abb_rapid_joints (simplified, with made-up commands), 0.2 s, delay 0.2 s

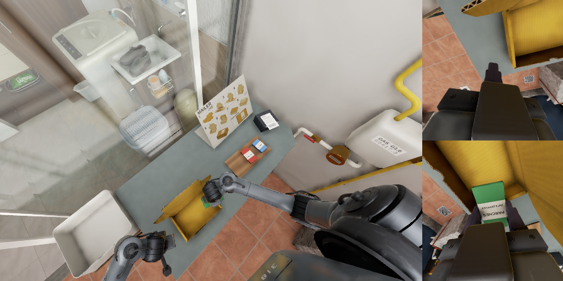R joints -4 15 -30 92 -50 -76 3, 299 -115 989, 0 -1 -100, 98 -21 0, 56. L joints 16 36 -58 101 -72 -56 106, 270 161 1022, 0 0 -100, -38 -92 0, 0. Torso joints 781. Base. Camera 210 -38 1894, 36 -27 -89, -61 -79 0
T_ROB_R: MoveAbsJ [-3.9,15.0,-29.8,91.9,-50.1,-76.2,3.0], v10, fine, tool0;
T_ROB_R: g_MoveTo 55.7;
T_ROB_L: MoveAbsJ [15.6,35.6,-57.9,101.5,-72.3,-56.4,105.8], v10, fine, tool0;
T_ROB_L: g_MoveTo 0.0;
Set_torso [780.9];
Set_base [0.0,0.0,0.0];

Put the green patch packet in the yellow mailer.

T_ROB_R: MoveAbsJ [6.4,10.9,-48.6,80.3,-42.7,-72.0,-2.4], v400, fine, tool0;
T_ROB_R: g_MoveTo 45.7;
